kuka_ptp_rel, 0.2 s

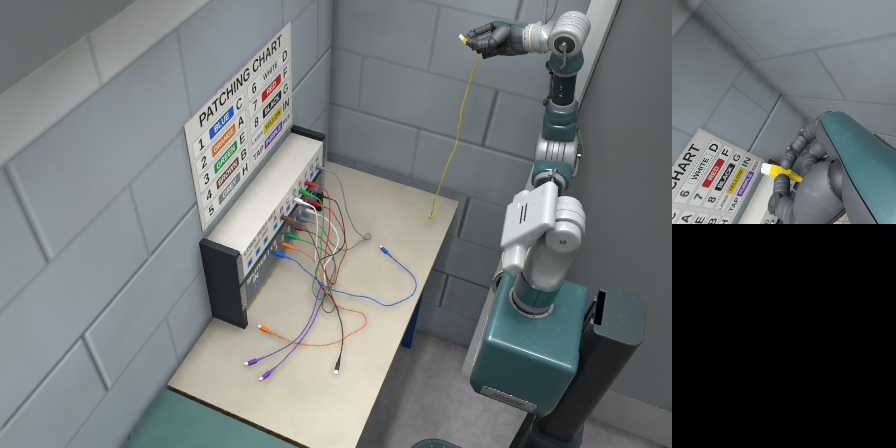R joints 150 87 -71 96 -98 105 -79, 341 -481 647, 82 48 -32, 41 -88 -26, 0, tips 18 35 106, 18 56 108, 6 45 63, -10 43 56, -22 42 51. Torso joints 677. Base. Camera 146 774 1345, 25 -65 -72, -92 -39 4

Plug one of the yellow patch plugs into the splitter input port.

; hold
